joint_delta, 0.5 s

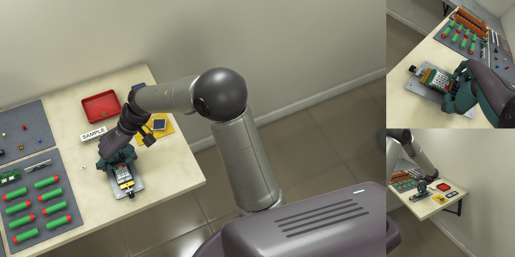R joints 0 40 7 99 -134 -50 77, 482 163 18, -19 2 -98, 19 98 -1, 22, tips 17 21 107, 17 72 107, 6 43 70, -10 41 62, -22 40 56. Torso joints 647. Base. Camera -17 304 1089, 39 -31 -87, -58 -81 3

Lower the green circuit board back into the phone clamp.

R499496499502499498502505t499497500i499504501m500500499r500500500l500501500 B500500500
